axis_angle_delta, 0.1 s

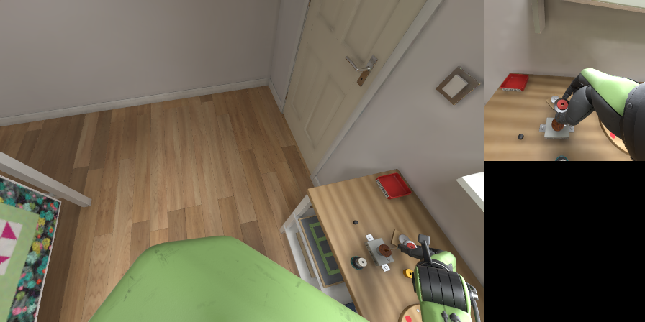R 425 -357 165, 40 19 -90, 44 -90 0, 21, tips 15 22 124, 15 71 125, 6 45 63, -10 42 56. Base. Camera 108 34 789, 44 26 -86, 51 -86 0

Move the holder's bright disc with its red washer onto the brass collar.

position: -0.8 -2.7 -0.6; rotation: 0.00 0.02 -1.00 4.3; gripper: 0.6; thumb: 0.1 1.1 -0.2; index: 0.1 -1.1 -0.2; ring: 0.0 0.0 0.0
base: 0.0 0.0 0.0
